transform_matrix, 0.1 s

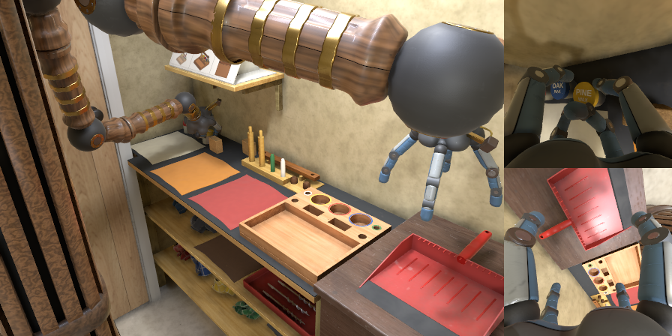R 597 -493 1074, 0 0 -100, -35 94 0, 195, tips 0 -110 179, 109 0 179, 0 109 179, -109 0 179. L 720 599 851, 58 41 -71, 58 -81 0, 50, tips 0 26 181, 50 0 179, 0 -44 185, 26 0 114. Base. Camera -171 -857 1531, 54 71 -46, 78 -63 -5
right matrix: -0.937 -0.350 -0.002 0.597 -0.350 0.937 0.004 -0.493 0.001 0.004 -1.000 1.074; gripper: 0.195; thumb: 0.000 -0.110 0.179; index: 0.109 0.000 0.179; middle: 0.000 0.109 0.179; ring: -0.109 0.000 0.179
left matrix: 0.577 0.580 0.575 0.720 0.407 -0.815 0.413 0.599 0.708 -0.005 -0.706 0.851; gripper: 0.050; thumb: 0.000 0.026 0.181; index: 0.050 0.000 0.179; middle: 0.000 -0.044 0.185; ring: 0.026 0.000 0.114
base: 0.000 0.000 0.000

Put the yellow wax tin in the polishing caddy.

right matrix: -0.937 -0.350 -0.002 0.597 -0.350 0.937 0.004 -0.492 0.001 0.004 -1.000 1.074
left matrix: 0.578 0.580 0.574 0.715 0.407 -0.815 0.413 0.598 0.707 -0.005 -0.707 0.861; gripper: 0.035; thumb: 0.000 0.010 0.173; middle: 0.000 -0.035 0.183
